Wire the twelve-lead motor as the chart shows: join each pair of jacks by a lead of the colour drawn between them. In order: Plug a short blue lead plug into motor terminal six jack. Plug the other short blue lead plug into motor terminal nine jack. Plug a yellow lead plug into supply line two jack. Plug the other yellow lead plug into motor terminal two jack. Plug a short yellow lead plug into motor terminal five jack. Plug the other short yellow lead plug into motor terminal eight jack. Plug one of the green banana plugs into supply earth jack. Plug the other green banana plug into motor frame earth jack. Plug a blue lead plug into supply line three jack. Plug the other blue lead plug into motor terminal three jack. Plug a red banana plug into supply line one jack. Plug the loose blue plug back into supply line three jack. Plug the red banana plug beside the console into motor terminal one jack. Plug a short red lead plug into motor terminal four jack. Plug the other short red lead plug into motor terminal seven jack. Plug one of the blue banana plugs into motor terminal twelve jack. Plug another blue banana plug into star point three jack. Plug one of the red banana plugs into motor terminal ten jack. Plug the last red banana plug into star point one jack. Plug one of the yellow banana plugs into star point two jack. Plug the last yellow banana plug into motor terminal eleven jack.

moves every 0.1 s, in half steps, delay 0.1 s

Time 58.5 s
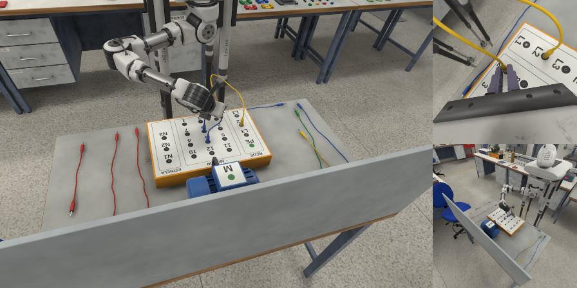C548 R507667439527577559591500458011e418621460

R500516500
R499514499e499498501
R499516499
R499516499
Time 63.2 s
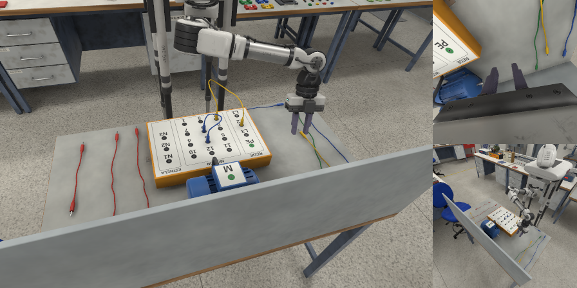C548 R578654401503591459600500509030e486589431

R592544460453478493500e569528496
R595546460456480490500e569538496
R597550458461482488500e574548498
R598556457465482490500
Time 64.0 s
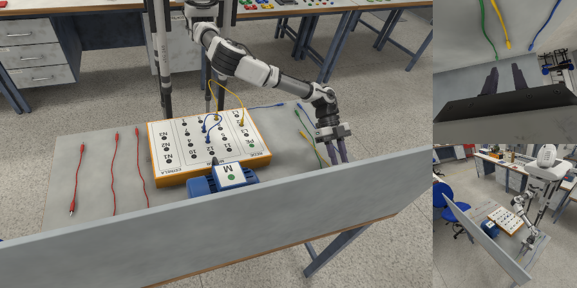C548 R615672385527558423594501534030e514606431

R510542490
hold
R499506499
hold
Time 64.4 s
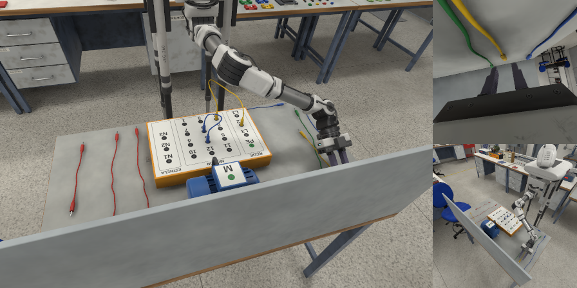C548 R619680383529554421594501535030e518613432

hold
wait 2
R504514490501500499494
R509528483501498499500
R509536480
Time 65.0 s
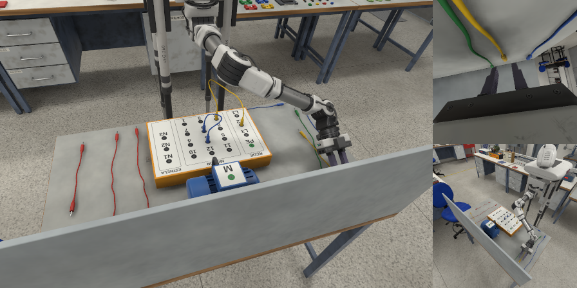C548 R619681382530554421593500535030e518613432

R507530485
R504518493
R503508497
hold
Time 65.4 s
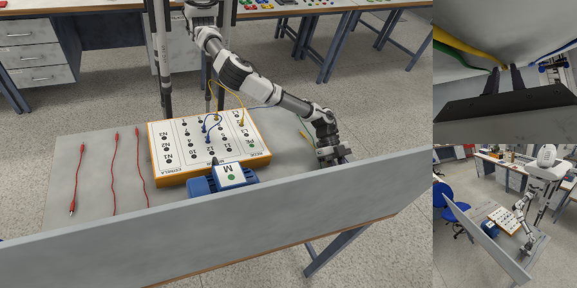C548 R621687379530555422593500536024e520618432

R501504499500500500476
hold
hold
hold
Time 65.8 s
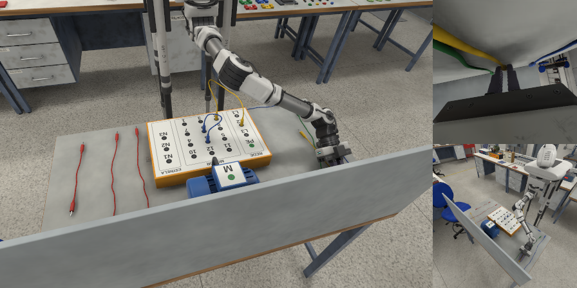C548 R620687379530554422593500536011e520618432

hold
R501504501
Re500492500
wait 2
R499476501
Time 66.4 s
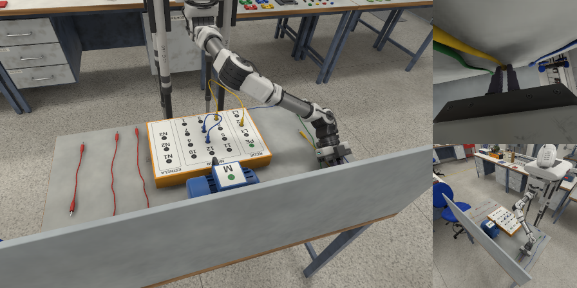C548 R621687379530554421593500536011e520618432

R494444503503500500500
R483404508507506501500e477428497
R467388518514512506500
R454382528521520507500
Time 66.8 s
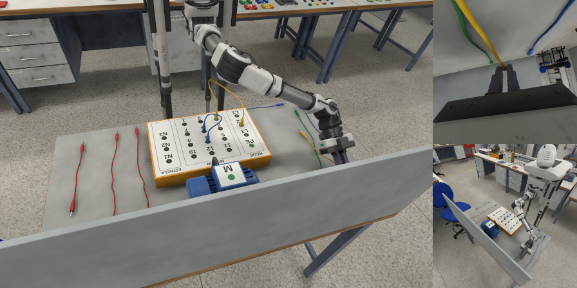C548 R618674380528557423594500534011e518611432

R445390532527524507500
R440398536532530507500
R437402536535532507500e480438511
R439406535540534506500e484444513
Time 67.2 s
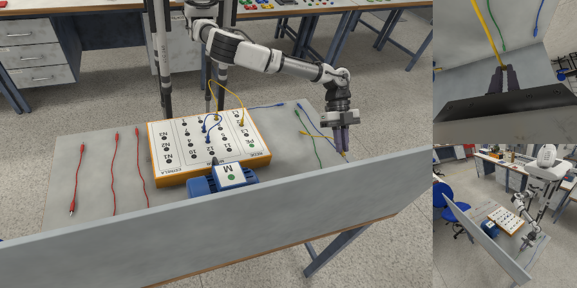C548 R607653387512572431599499517011e511596432

R442408532540536503500e487468507
R442414529541538502500e487490501
R442418526541538499500
R440422525544538496500
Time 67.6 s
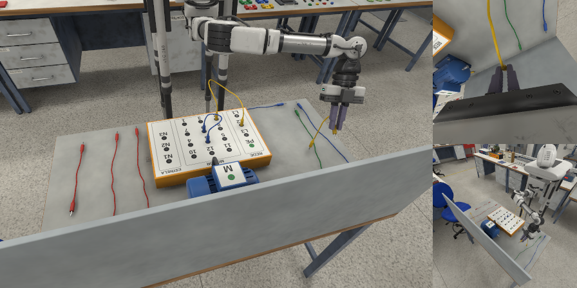C548 R596635393497587452600500492011e508588434

R439424526543538492500
R433434526541538490500
R428444529540538489500e450478501
R421456530540538486500e429482499
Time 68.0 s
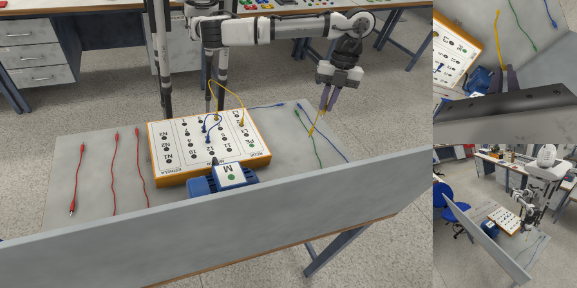C548 R583621398493598479594500467011e503586434

R415466533538538482500e411494495
R411482535537538478500e393516491
R408496537536538476500e378530493
R403506539533538476500e367540502
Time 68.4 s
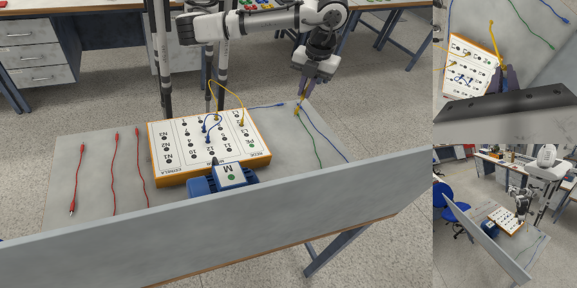C548 R566615405504600505582499443011e486584433

R401514539531538475500e360550511
R396522540530536473500e353562524
R392532539527534473500e348572540
R392548533523532472500e352586552
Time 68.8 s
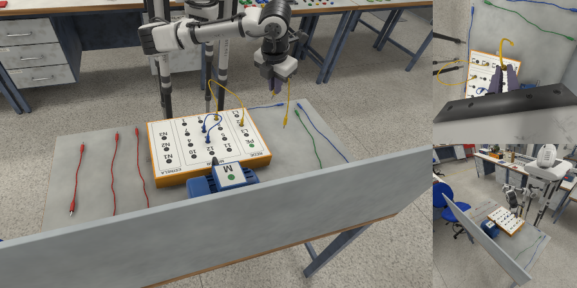C548 R547618413525594522565500424011e458593435

R394564523520530475500e364596564
R401584508514526478500e385604568
R411598492511520483500
R428610481506512489500e440588553
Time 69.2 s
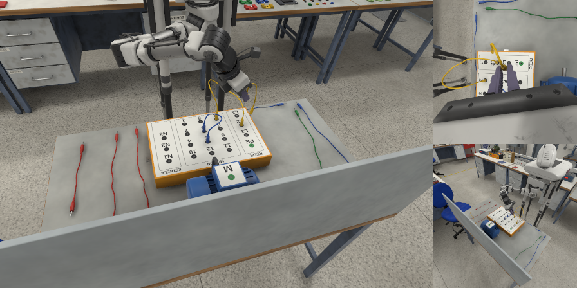C548 R526632416545586526549500413011e431612447

R444612477e466574539
R459606478e480558528
R470592484e490550521
R483578491e493540515
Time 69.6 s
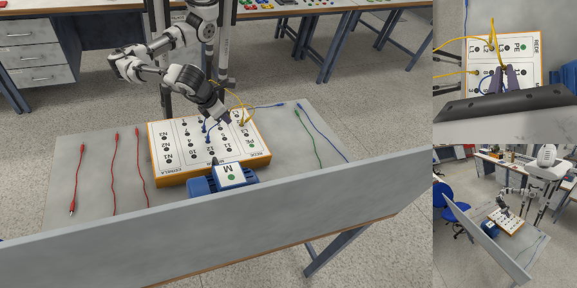C548 R516654412549583526546500411011e423628456

R492556494e497526508
R496530499
R497510500
R500500500
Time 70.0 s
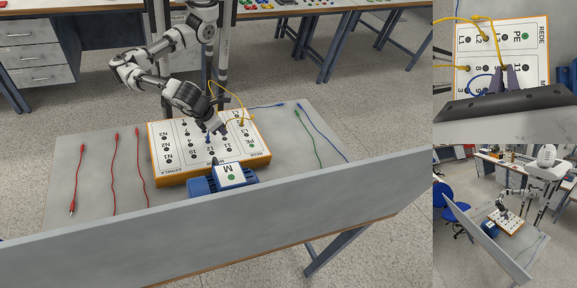C548 R514664411549584526546500411011e421634458

hold
hold
hold
hold
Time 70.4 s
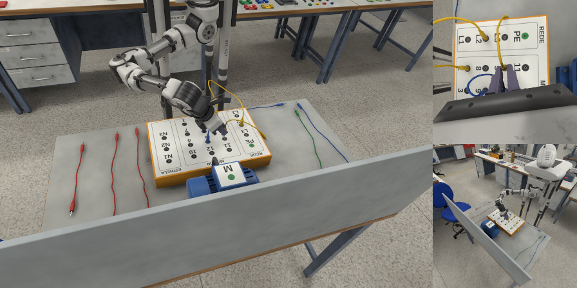C548 R514664411548584526546500411011e421634458

hold
hold
hold
hold
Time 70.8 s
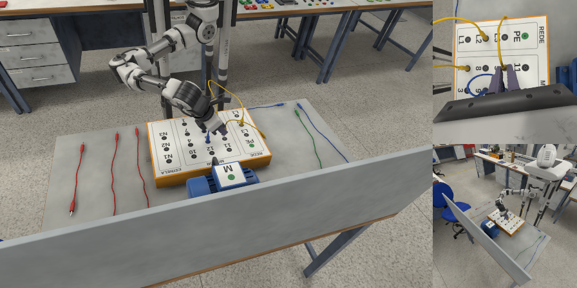C548 R514664411548584526546500411011e421634458

R500502503
R501506504
R503508506
R503510506
R501510507
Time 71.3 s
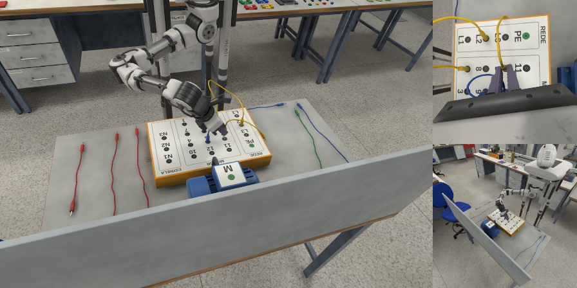C548 R514665412549584526546500411011e421635458

R500512506
R500512503
R500512500
R500512500
